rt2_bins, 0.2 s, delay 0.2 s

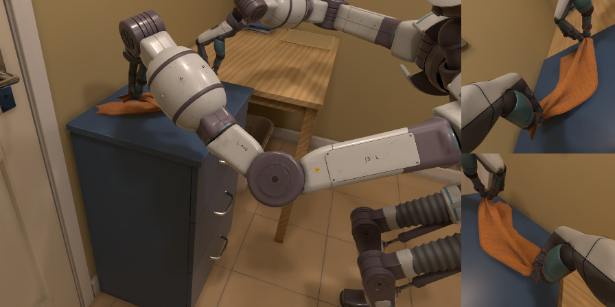R 791 -253 306, -1 0 -100, 99 -11 -1, 0, tips 21 43 154, 28 62 154, 6 60 154. L 954 -7 306, 19 -3 -98, -41 90 -11, 0, tips 20 -46 154, 25 -65 155, 7 -61 154. Base. Camera 587 892 759, 7 -82 -56, -98 -15 10

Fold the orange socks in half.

0 133 127 128 128 128 129 255 128 128 128 128 128 128 128 128 128 132 128 128 126 125 128 255 128 128 128 128 128 128 128 128 128 128 128 128
